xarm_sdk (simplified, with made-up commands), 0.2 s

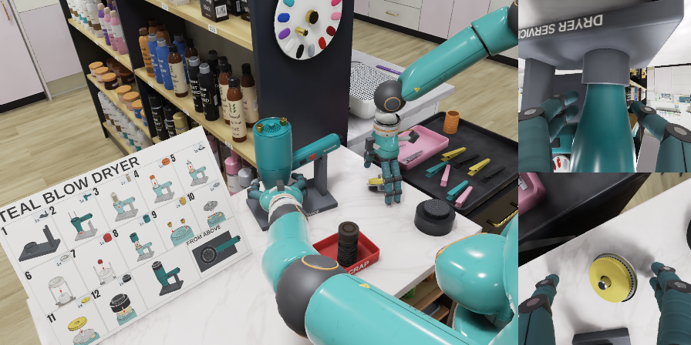R 368 -487 25, 2 0 -100, -64 77 -1, 126, tips 0 -75 146, 12 74 147, -12 73 147. L 571 -312 84, 50 -80 -34, 85 53 1, 74, tips 0 46 145, 12 -45 147, -12 -45 147. Base. Camera 197 410 735, 40 -69 -60, -89 -45 -8
right.set_servo_cartesian([368.1, -487.5, 24.7, -179.3, 0.6, -140.5])
right.set_gripper_position(850)
right.move_thumb(0.0, -74.7, 145.6)
right.move_index(11.5, 73.6, 146.8)
right.move_middle(-11.5, 73.4, 146.7)
left.set_servo_cartesian([570.8, -312.3, 84.5, 179.1, 70.0, 121.1])
left.set_gripper_position(501)
left.move_thumb(0.0, 46.3, 145.0)
left.move_index(11.5, -44.7, 146.7)
left.move_middle(-11.5, -45.4, 147.1)
base.move(0.0, 0.0, 0.0)

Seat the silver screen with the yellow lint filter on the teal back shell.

right.set_servo_cartesian([368.1, -487.5, 27.7, -179.3, 0.6, -140.5])
right.set_gripper_position(786)
right.move_thumb(0.0, -64.7, 145.6)
right.move_index(11.5, 63.6, 146.8)
right.move_middle(-11.5, 63.4, 146.8)
left.set_servo_cartesian([570.8, -312.3, 84.6, 179.1, 70.0, 121.2])
left.set_gripper_position(502)
left.move_thumb(0.0, 46.5, 145.0)
left.move_index(11.5, -45.1, 146.7)
left.move_middle(-11.5, -45.0, 147.1)
base.move(-0.2, -0.1, 0.0)
